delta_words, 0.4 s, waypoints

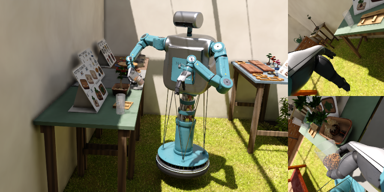R -31 589 2313, 73 28 -62, -59 70 -39, 52, tips 14 12 124, 21 78 125, 4 79 125. L 272 557 1918, 0 100 0, 54 0 84, 96, tips 15 12 123, 21 -106 124, 4 -106 125. Base. Camera 678, 1 30 95, 100 -4 0

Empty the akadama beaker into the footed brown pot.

R right 0 tipaway 0 close 15t501511499i500493499m500495499 L right 1 down 1 tipaway 0 B500500500
